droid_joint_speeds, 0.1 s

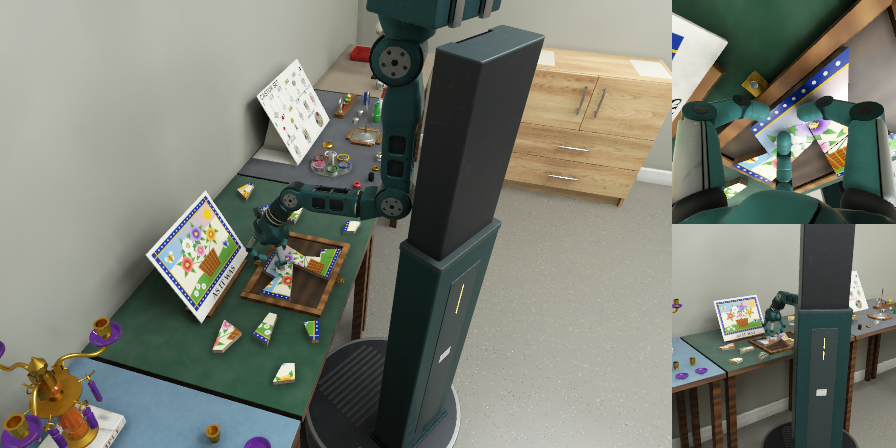R joints -31 -10 97 13 -49 158, 330 169 20, 1 -2 -100, -68 -74 1, 35, tips 0 -27 136, 22 12 136, -22 13 136. Torso joints 759. Base. Camera -512 751 952, 56 -55 -62, -69 -72 2

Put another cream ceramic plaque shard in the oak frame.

[0.00, 0.00, 0.00, 0.00, 0.00, 0.00, 0.75, 0.000, 0.000, 0.000, 0.000, 0.000, 0.000, 0.000, 0.000, 0.000, 0.000, 0.000, 0.000, 0.00]
